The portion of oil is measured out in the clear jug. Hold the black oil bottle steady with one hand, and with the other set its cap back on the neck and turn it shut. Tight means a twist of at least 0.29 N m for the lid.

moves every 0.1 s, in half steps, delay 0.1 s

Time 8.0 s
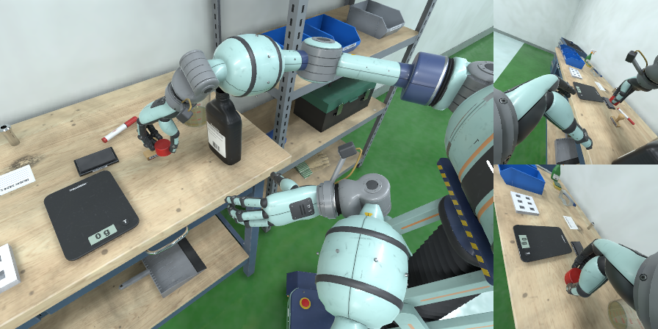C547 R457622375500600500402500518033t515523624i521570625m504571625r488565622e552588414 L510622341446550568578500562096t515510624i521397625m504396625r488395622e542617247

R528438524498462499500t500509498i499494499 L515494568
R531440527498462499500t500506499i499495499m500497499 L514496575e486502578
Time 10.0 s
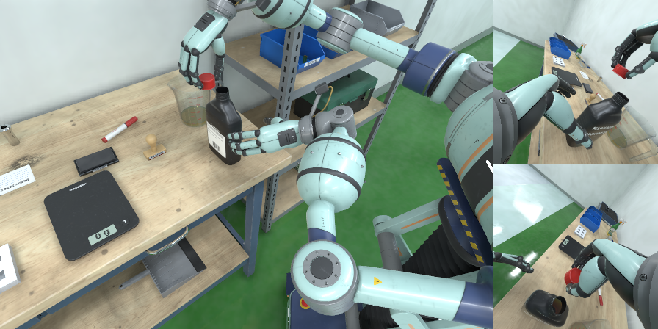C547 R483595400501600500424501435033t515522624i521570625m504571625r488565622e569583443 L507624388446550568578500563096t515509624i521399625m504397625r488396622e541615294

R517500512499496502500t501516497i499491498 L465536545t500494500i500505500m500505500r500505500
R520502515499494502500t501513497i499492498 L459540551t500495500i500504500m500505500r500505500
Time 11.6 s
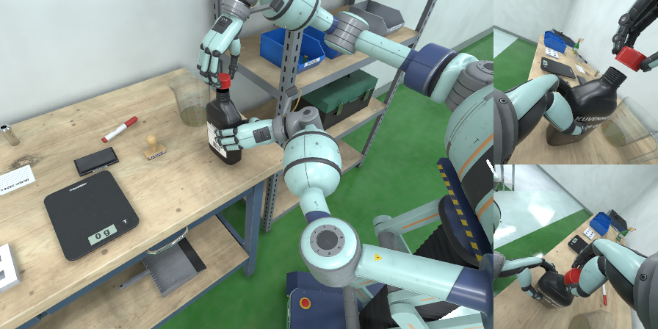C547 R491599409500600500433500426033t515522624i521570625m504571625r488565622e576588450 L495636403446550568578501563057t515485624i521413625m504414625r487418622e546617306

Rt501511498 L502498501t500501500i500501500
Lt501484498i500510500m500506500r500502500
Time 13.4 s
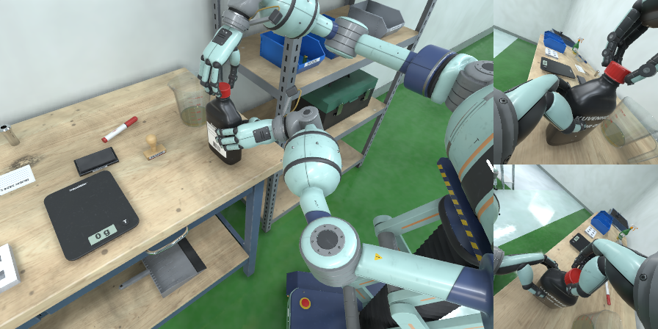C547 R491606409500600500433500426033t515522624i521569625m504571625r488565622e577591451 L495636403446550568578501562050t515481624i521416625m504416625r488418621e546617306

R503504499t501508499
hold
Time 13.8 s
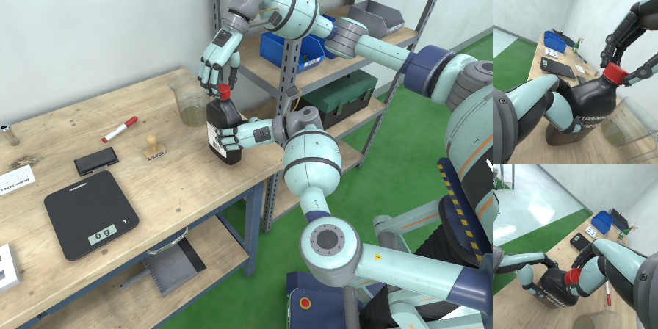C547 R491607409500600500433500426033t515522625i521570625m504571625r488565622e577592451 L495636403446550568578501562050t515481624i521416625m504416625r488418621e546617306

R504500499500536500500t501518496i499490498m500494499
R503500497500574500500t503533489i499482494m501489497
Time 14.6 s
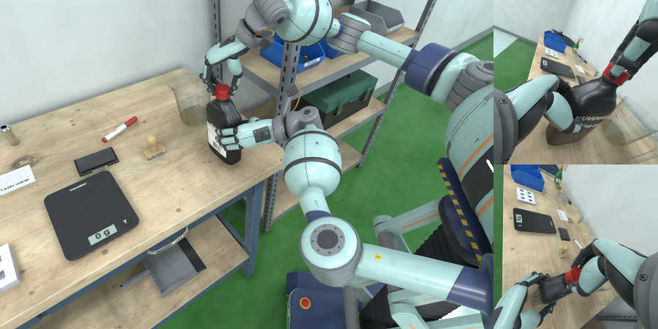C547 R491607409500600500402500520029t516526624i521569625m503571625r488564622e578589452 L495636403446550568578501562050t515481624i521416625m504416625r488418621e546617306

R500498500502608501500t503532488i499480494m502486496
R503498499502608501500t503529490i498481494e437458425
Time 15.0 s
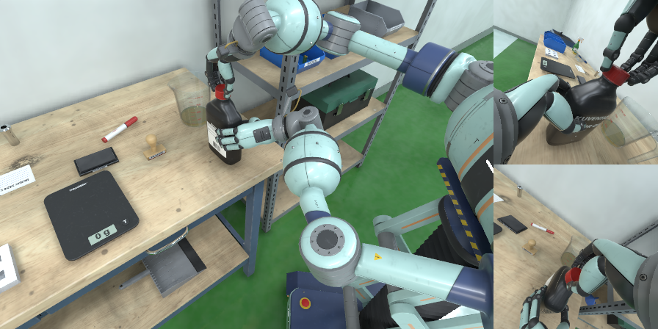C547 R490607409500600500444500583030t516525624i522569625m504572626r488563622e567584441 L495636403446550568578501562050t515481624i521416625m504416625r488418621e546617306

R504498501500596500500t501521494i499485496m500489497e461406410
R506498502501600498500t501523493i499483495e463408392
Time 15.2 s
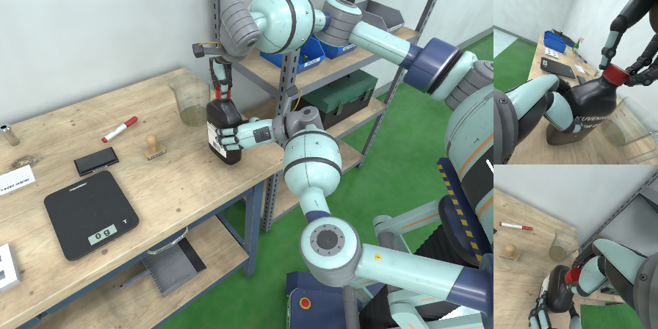C547 R490607409500600500476500597031t516525624i521570625m504571626r488563622e564575435 L495636403446550568578501562050t515481624i521416625m504416625r488418621e546617306

R508498503500596500500t502527491i499481494m501487496e463430386
R506496500499562502500t502530490i499480494e472466416
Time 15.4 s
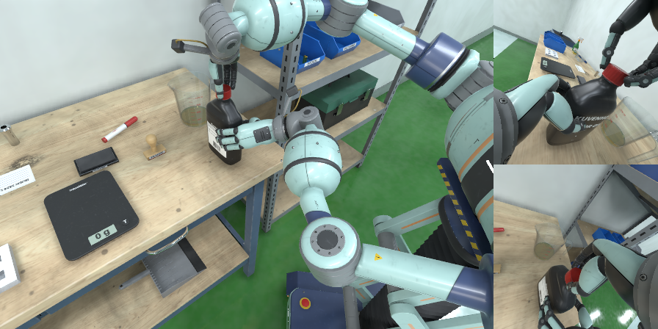C547 R490607409501600500511499599031t516525624i521569625m503571626r488563622e562564426 L495636403446550568578501562050t515481624i521416625m504416625r488418621e546618306

Rt503534487i499478493m501486495
Rt503535487
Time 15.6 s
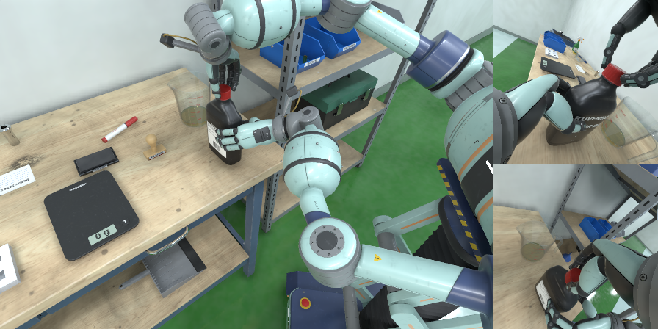C547 R489607409500600501529499596030t516525624i522569625m504571626r488563622e560559419 L495636403446550568578501562050t515481624i521416625m504416625r488418621e546618306

R508496501t503534487
R507498498500500500500i498479493
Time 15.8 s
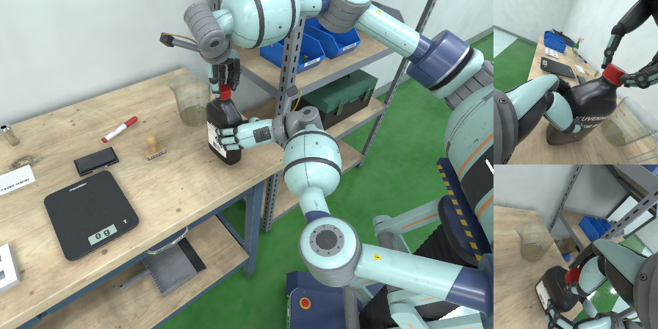C547 R490607410500600500529500596030t516525624i522568625m504571626r488563622e560558419 L495636403446550568578501562050t515481624i521416625m504416625r488418621e546618306

hold
hold
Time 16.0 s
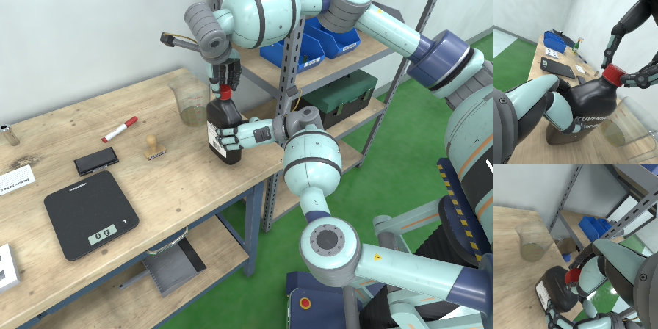C547 R490607409500600501529499596030t516525624i522568625m504571626r488563622e560558419 L495636403446550568578501562050t515481624i521416625m504416625r488418621e546618306

hold
hold
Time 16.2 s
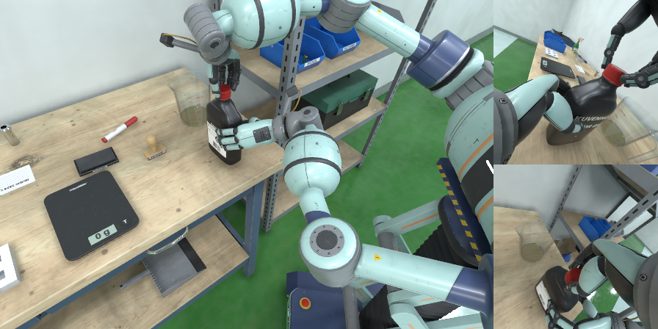C547 R489607409500600501529499596030t516525624i522569625m504571626r488563622e560558419 L495636403446550568578501562050t515481624i521416625m504416625r488418621e546618306

Rt501521494i499487496m501491497
R507496498498498499500t500504500i500498500m500498500e486506474
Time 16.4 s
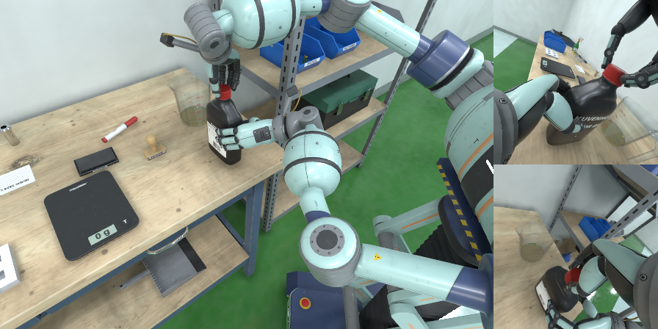C547 R490607410500600501529499596030t516525624i522569625m504571626r488563622e560558419 L495636403446550568578501562050t515481624i521416625m504416625r488418621e546618306

Rt500499500i500501500m500501500r500501500e488502473
R507496498498496499500
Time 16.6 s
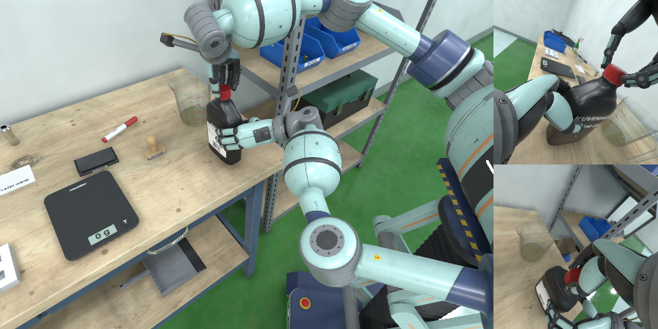C547 R490607410500600501529499596033t516523625i522570626m504571626r488563622e560558419 L495636403446550568578501562050t515481624i521416625m504416625r488418621e546618306

R505500498t500500499i500500499m500501499r500502500e486506474
R505500498500490500500i500500499m500501500r500502500e489498475
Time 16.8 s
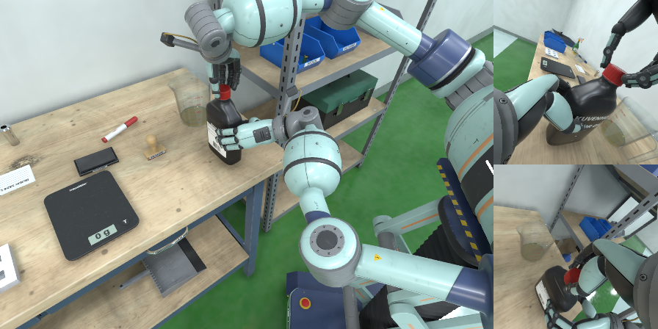C547 R490607409500600500527500596035t517522625i522571626m504573626r488564622e561557418 L495636403446550568578501562050t515481624i521416625m504416625r488418621e546618306

R505500498500456500500t499497500i500503500m500504500r500505500e508486503
R507500498498418499500t498492500i499508500m500507500r500510500
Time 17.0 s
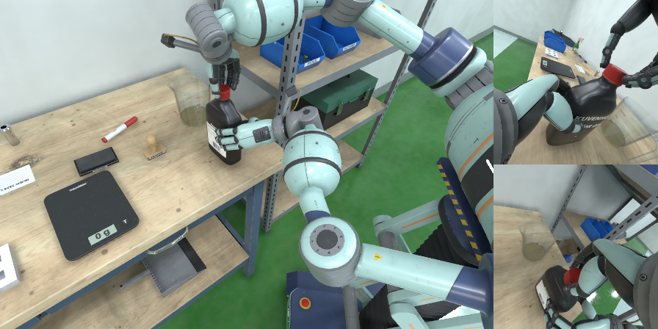C547 R489607409500600501522499597036t517522624i523572625m504573626r488565622e561555418 L495636403446550568578501562050t515481624i521416625m504416625r488418621e546617306

R507498498498398499500t498490500i498510500m500507500r500512500
R507500498498394499500t499494500i499506500m500504500r500510500
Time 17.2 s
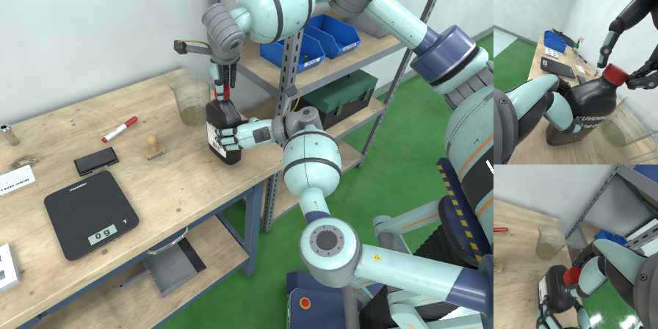C547 R490607409500600500488500599045t516517624i522576625m504578626r488572622e566552423 L495636403446550568578500562050t515481624i521416625m504416625r488418621e546617306

R505500498498394499500t500499500i500501500m500500499
R505498498498394499500i500498500e542528569
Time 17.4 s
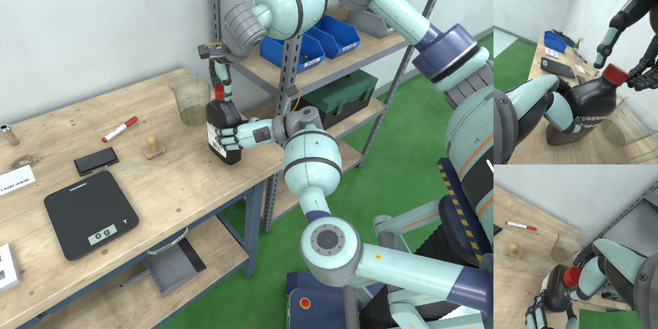C547 R490607409500600500452500588052t515513624i521581625m504580626r488578622e571551432 L495636403445550568578501563050t515481624i521416625m504416625r488418621e546618306

R507498498498396499500t500502500m500499500
R507500498498396499500e536542557
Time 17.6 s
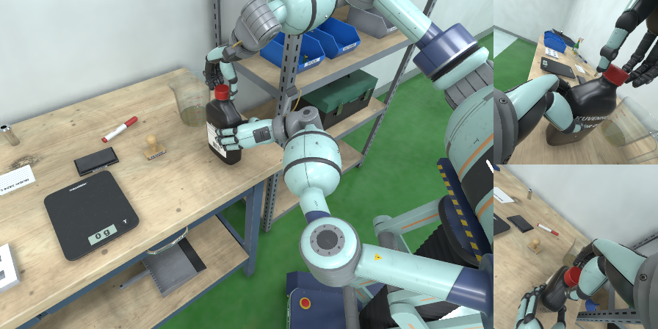C547 R490607408500600500423500564050t515514624i521579625m504579625r488579622e577553441 L495636403446550568578501562050t515481624i521416625m504416625r488418621e546618306

R506500500498402499500
R506498502498410499500
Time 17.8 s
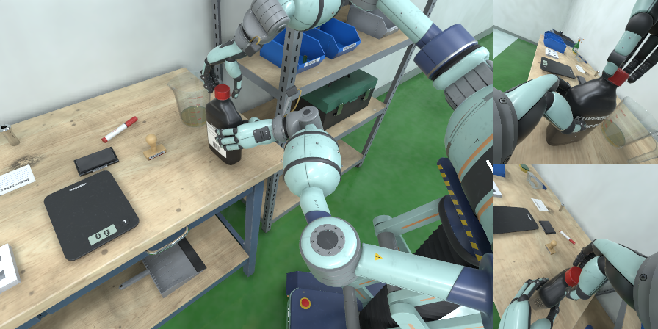C547 R490607408500600501405500531049t515515624i521579625m504579625r488579622e583557448 L495636403445550567578501563050t515481624i521416625m504416625r488418621e546618306

R506498502498416499500e504536518
R504500499496418499500
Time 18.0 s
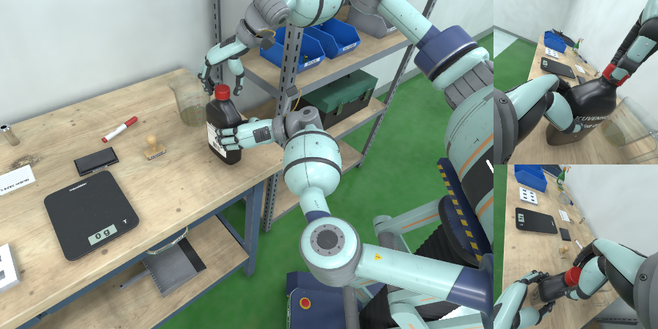C547 R491607409500600501400500500049t515515624i521579625m504579626r488579622e587561453 L495636403446550568578501563050t515481624i521416625m504416625r488418621e546618306

R504498499496420499500
R504500499498420499500e460564493
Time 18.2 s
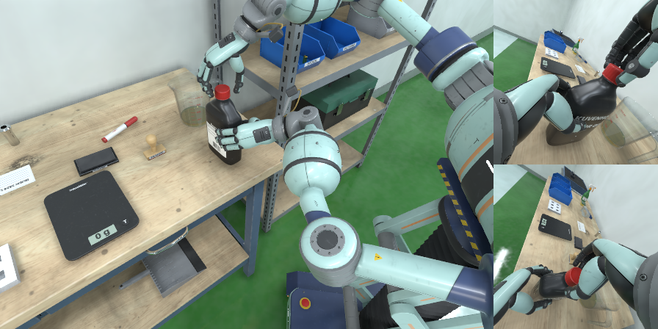C547 R491607409500600500404501471049t515515624i521579625m504579626r488579622e588564455 L495636403446550568578501562050t515481624i521416625m504416625r488418621e546618306

R504498499500416500500e445576481
R506502502498426499500e440572473
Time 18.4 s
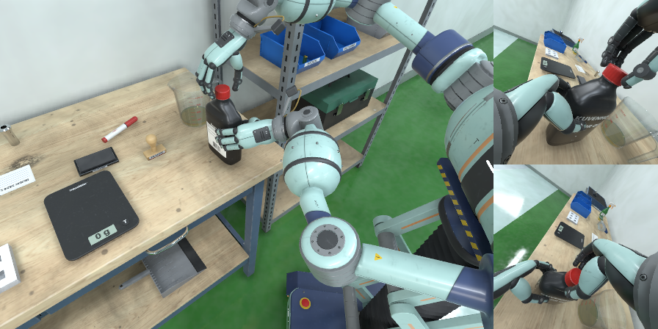C547 R491607409500600501416500445049t515515624i521579625m504579626r488579622e587569456 L495636403445550568578501563050t515481624i521416625m504416625r488418621e546618306

R504500499498458499500
hold
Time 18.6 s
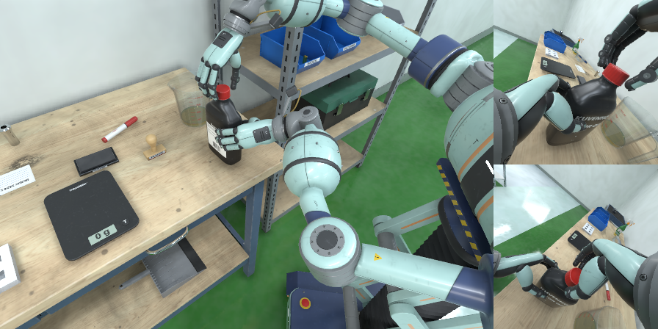C547 R491607409500600500432500427049t515515624i521579625m504579626r488579622e583576455 L495636403446550568578501562050t515481624i521416625m504416625r488418621e546618306

hold
hold
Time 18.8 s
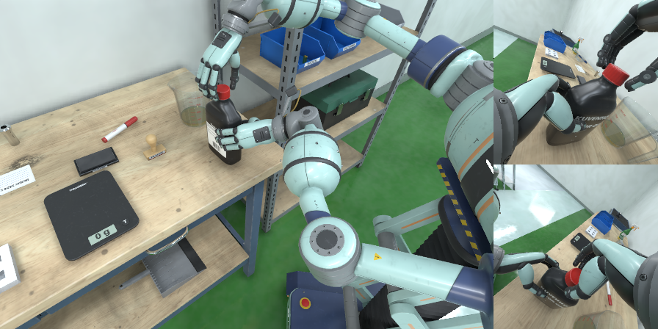C547 R491607409500600500434500425049t515515624i521579625m504579626r488579622e582578454 L495636403446550568578501562050t515481624i521416625m504416625r488418621e546617306

R504498499
Rt500501500i500499500m500499500r500499500
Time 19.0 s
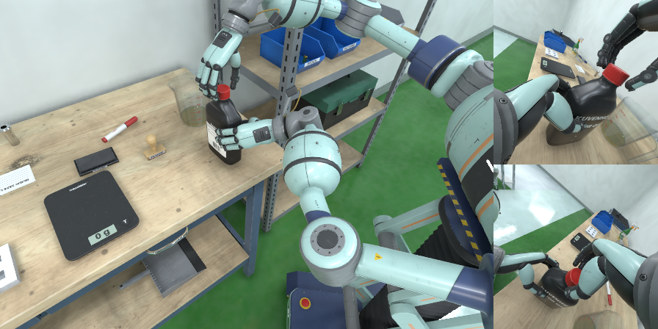C547 R491607409500600500433500425049t515515624i521579625m504579626r488579622e582578454 L495636403445550568578501563050t515481624i521416625m504416625r488418621e546617306

Rt500504500i500496500m500495500r500495500
Rt500508500i500492500m500492500r500492500
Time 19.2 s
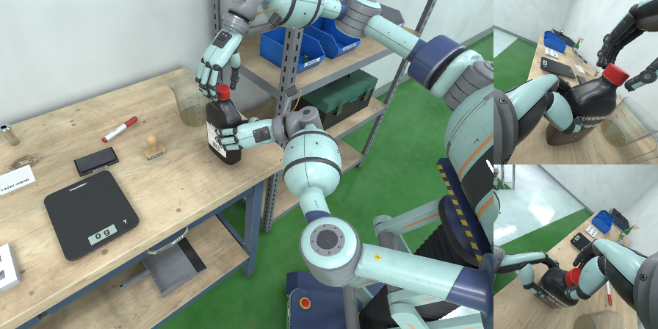C547 R491607409500600500433500425048t515515624i521578625m504578626r488579622e582578454 L495636403446550568578501562050t515481624i521416625m504416625r488418621e546617306

Rt500510500i500490500m500489500r500490500
Rt500510500i500490500m500494500r500495500
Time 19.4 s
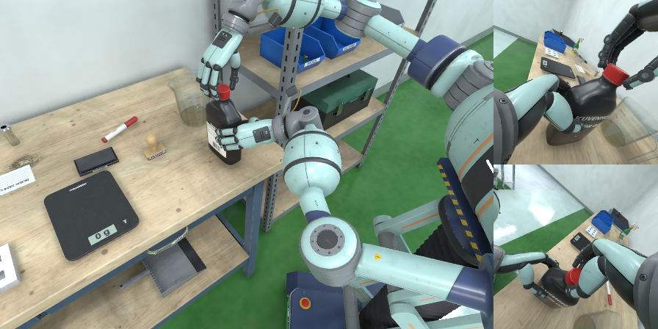C547 R491607409500600500433500425038t515520624i521573625m504573626r488573622e582578454 L495636403445550568578501562050t515481624i521416625m504416625r488418621e546617306

Rt499500500i500495500m500500499r500495500
Rt501512497i500494498m500495498r500496500
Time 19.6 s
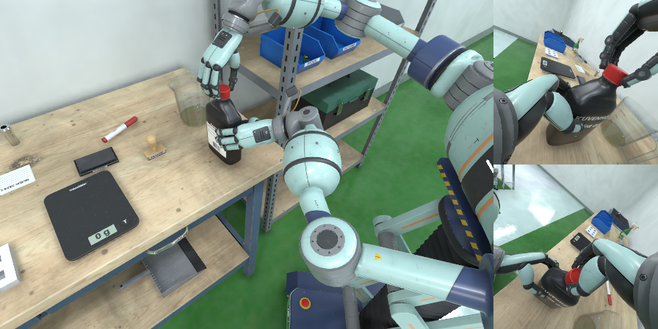C547 R491607409500600500433500425033t515522625i521570626m504571626r488569622e582578454 L495636403446550568578501562050t515481624i521416625m504416625r488418621e546617306

Rt502527491i499487495m500490496
R504498499500502500500t503533488i499484494m500488496
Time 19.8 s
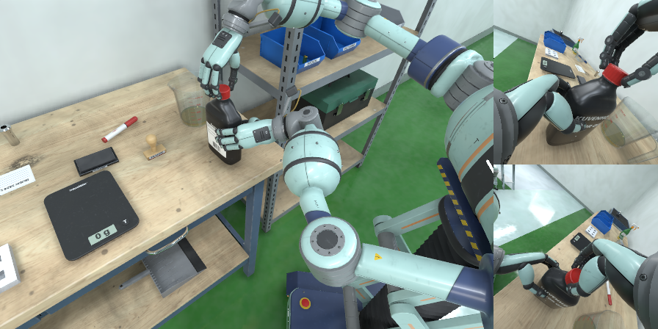C547 R491607409500600500433500425032t515523624i521569625m504571625r488567622e582578454 L495636403445550568578501562050t515481624i521416625m504416625r488418621e546617306

R503498499500526500500t503530489i499484495
R501498498502558501500t503530489i499483495m501487496r500498500e506484500
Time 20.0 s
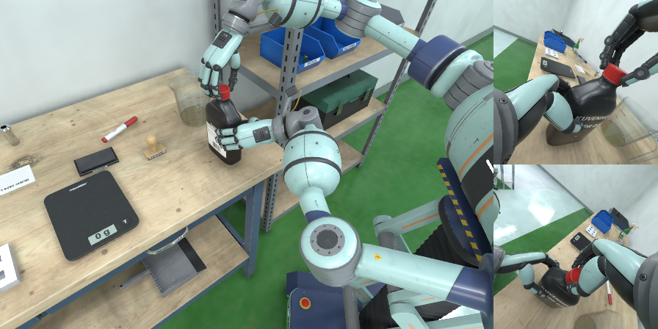C547 R491607409501600500432501427030t516525624i521569625m503571625r488566622e582578454 L495636403445550568578501563050t516481624i521416625m504416625r488418621e546617306

R503498499501578503500
R503498499501584503500t502531489i499482495m501486496
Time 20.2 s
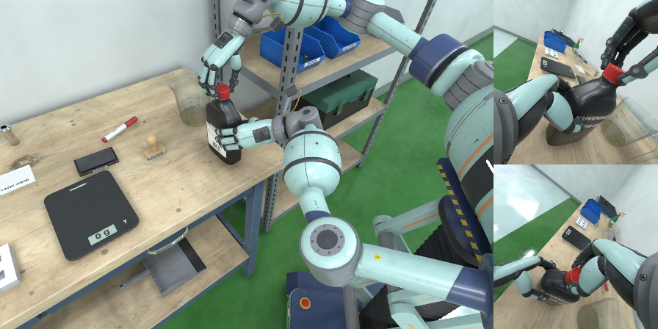C547 R491607409501600501416501446030t516525624i521569625m503571625r488565622e584576455 L495636403446550568578501562050t516481624i521416625m504416625r488418621e546617306

R501498498500584500500t502534487i499480494m501485496 Li499527495m501516497r500507500
R499498497500584500500t503537484i499477493m501484495e472466471
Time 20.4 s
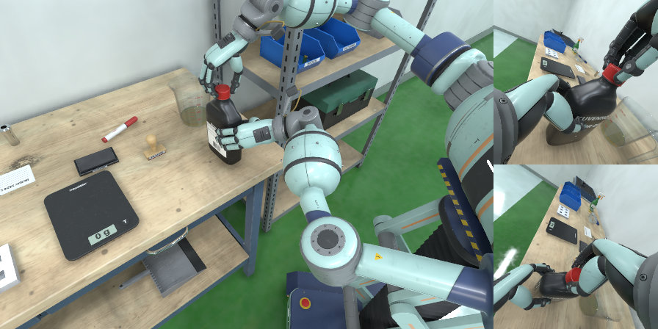C547 R491607409500600501404500473030t516526624i521569625m503572626r488564622e587573456 L495636404446550568578501562050t516481624i521416625m504416625r488418621e546617306

R498498499500588500500t503538483i499477492
R500496500502592501500t502533487i499480494m501485495e452462450
